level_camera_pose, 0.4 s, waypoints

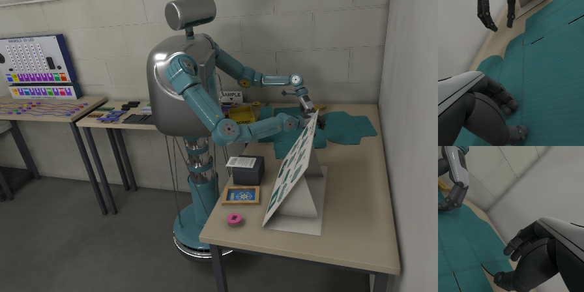R 370 736 1417, 48 85 23, 74 -53 41, 30, tips 15 24 125, 21 69 126, 4 70 125. L 377 794 1653, 0 100 0, -41 0 91, 30, tips 14 -25 124, 21 -70 125, 4 -70 125. Base. Camera 811, -6 47 88, 99 12 0
R593684604548585523574447541030t500500500i500500500m500500500 L594698663500600500459500591030t500500500i500500500m500500500 B500500500

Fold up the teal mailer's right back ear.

R595693595544589514584454527030 L594700664500600500459500591029t499499500i500499500
